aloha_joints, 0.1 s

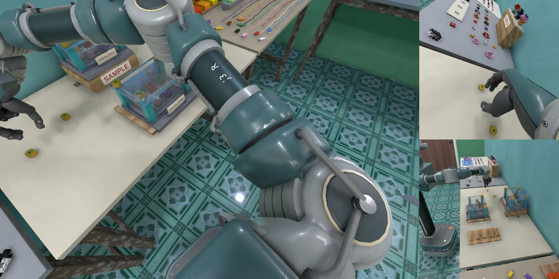R joints 104 9 -108 61 135 -54 -44, 616 129 89, -1 0 -100, 13 99 0, 33, tips 15 23 124, 24 71 126, 7 71 125, -10 40 66, -21 39 60. Torso joints 526. Base. Head -41 57. Camera 107 -48 454, 41 -36 -84, -65 -76 0
[1.807, 0.166, -1.891, 1.072, 2.349, -0.935, -0.764, 0.35, 0.015, 0.023, 0.124, 0.024, 0.071, 0.126, 0.007, 0.071, 0.125, -0.010, 0.040, 0.066, -0.021, 0.039, 0.060, 0.526, 0.000, 0.000, 0.000, -0.714, 0.991]

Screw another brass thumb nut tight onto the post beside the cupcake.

[1.768, 0.051, -1.904, 0.955, 2.306, -0.879, -0.653, 0.34, 0.015, 0.023, 0.124, 0.024, 0.071, 0.125, 0.007, 0.071, 0.125, -0.010, 0.040, 0.065, -0.021, 0.039, 0.059, 0.526, 0.000, 0.000, 0.000, -0.713, 0.991]
